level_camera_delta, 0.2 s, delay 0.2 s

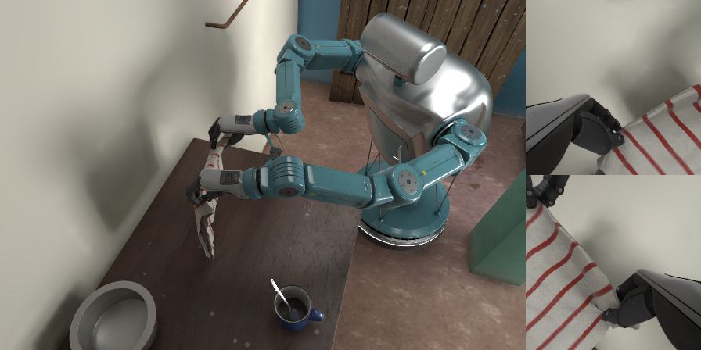R -167 714 676, -60 80 4, -80 -60 8, 0, tips 15 38 125, 22 51 126, 4 49 126. L -180 661 464, -60 80 4, 80 60 1, 0, tips 16 -40 124, 22 -52 125, 4 -51 124. Camera 903, -4 78 62, 100 5 0

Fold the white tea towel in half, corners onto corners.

R542513496501500497501t501517494i499490496m501493496 L543514497500500498500t500490497i499508497m500502499
